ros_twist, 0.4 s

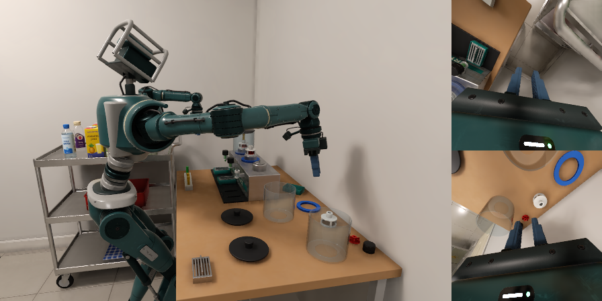R 507 -546 215, 13 -17 -98, 80 60 0, 22. L 458 314 213, -1 0 -100, 1 100 0, 22. Base. Camera -182 -1109 504, 49 83 -25, 86 -51 0

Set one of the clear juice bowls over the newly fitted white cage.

right_twist: {linear: {x: -0.029, y: -0.182, z: -0.095}, angular: {x: -0.06, y: -0.04, z: -0.24}}
right_gripper: {position: 0.022}
left_twist: {linear: {x: 0.000, y: 0.000, z: 0.000}, angular: {x: 0.00, y: 0.00, z: 0.00}}
left_gripper: {position: 0.022}
cmd_vel: {linear: {x: 0.000, y: 0.000}, angular: {z: 0.000}}
